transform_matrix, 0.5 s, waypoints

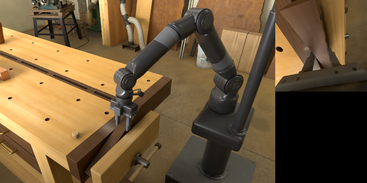R 333 566 949, 0 11 -99, -100 0 0, 45. Camera -118 1110 1585, 47 -69 -55, -82 -57 0
matrix: 0.004 -1.000 0.004 0.333 -0.994 -0.003 0.110 0.566 -0.109 -0.004 -0.994 0.949; gripper: 0.045

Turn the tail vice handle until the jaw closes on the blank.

matrix: 0.004 -1.000 0.007 0.332 -0.995 -0.003 0.097 0.566 -0.097 -0.007 -0.995 0.950; gripper: 0.057
